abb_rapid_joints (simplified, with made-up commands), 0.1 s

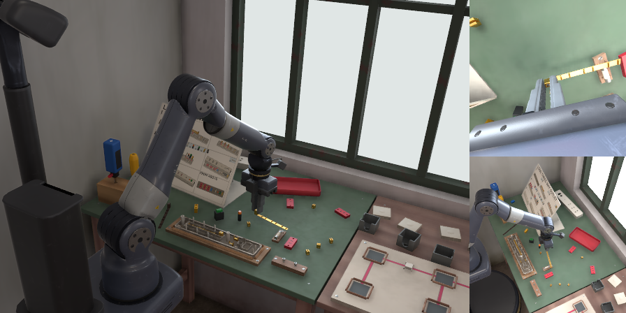R joints 18 40 84 0 56 -5, 511 -143 51, 0 0 -100, -22 -98 0, 11. Torso joints 484. Base. Camera -666 -685 882, 79 42 -45, 48 -87 3
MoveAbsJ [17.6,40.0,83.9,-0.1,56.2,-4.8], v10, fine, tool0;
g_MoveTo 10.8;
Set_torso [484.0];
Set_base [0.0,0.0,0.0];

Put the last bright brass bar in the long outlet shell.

MoveAbsJ [18.7,36.8,86.1,0.0,57.3,10.6], v150, fine, tool0;
g_MoveTo 7.7;
